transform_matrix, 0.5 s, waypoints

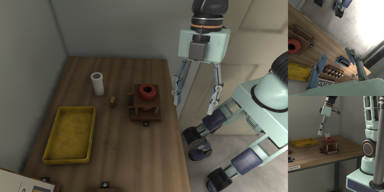R 448 6 206, 7 33 -94, -61 76 22, 76. Camera 702 217 561, -29 -58 -76, -92 38 6
matrix: -0.788 -0.612 0.068 0.448 -0.561 0.759 0.331 0.006 -0.254 0.222 -0.941 0.206; gripper: 0.076

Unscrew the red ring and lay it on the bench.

matrix: -0.999 -0.040 -0.003 0.494 -0.040 0.999 0.010 -0.098 0.003 0.011 -1.000 0.190
